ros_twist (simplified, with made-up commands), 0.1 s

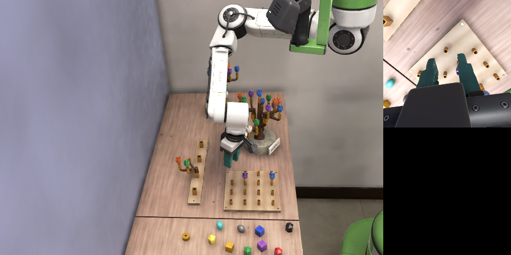R 652 234 129, 15 -4 -99, -27 -96 0, 33. Base. Camera 246 1300 1149, 37 -71 -60, -92 -39 -10

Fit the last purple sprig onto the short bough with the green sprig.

twist: {linear: {x: -0.126, y: -0.017, z: -0.076}, angular: {x: -0.02, y: -0.11, z: -0.33}}
gripper: {position: 0.033}
cmd_vel: {linear: {x: 0.000, y: 0.000}, angular: {z: 0.00}}
